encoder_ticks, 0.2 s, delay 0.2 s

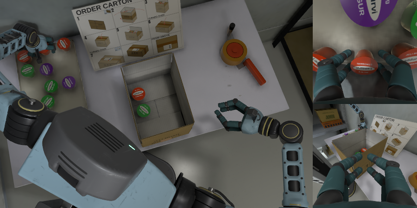R joints -1 69 -13 108 132 -68 3, 387 -203 291, 0 91 -41, 100 0 0, 10, tips 19 -13 132, 19 13 131, -19 13 131, -19 -13 131. L joints 36 75 -80 66 87 -37 -53, 373 597 29, 14 13 -98, -68 74 0, 58, tips 18 37 131, 19 -37 131, -19 -37 131, -19 36 131. Torso joints 793. Base. Camera 85 -115 1250, 23 12 -97, 45 -89 0
2035,2829,1905,3273,3545,1269,2084,10,19,-13,132,19,13,131,-19,13,131,-19,-13,131,2455,2901,1143,2802,3039,1627,1443,58,18,37,131,19,-37,131,-19,-37,131,-19,36,131,793,0,0,2048

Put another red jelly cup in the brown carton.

2034,2829,1905,3273,3545,1269,2083,10,19,-13,132,19,13,131,-19,13,131,-19,-14,131,2457,2907,1144,2809,3038,1623,1446,31,18,22,130,19,-18,129,-19,-18,129,-19,18,129,793,0,0,2048
